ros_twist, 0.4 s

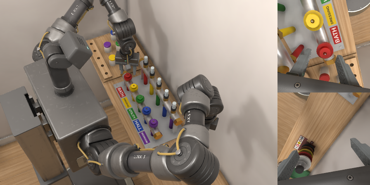R 405 -335 387, 0 0 -100, 76 65 0, 110. L 408 217 157, 0 -1 -100, -79 62 -1, 52. Base. Camera -54 -722 1422, 28 51 -81, 87 -50 -1

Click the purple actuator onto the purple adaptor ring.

right_twist: {linear: {x: 0.000, y: 0.000, z: 0.000}, angular: {x: 0.00, y: 0.00, z: 0.00}}
right_gripper: {position: 0.110}
left_twist: {linear: {x: 0.029, y: 0.274, z: -0.048}, angular: {x: -0.01, y: 0.01, z: 0.98}}
left_gripper: {position: 0.052}
cmd_vel: {linear: {x: 0.000, y: 0.000}, angular: {z: 0.000}}
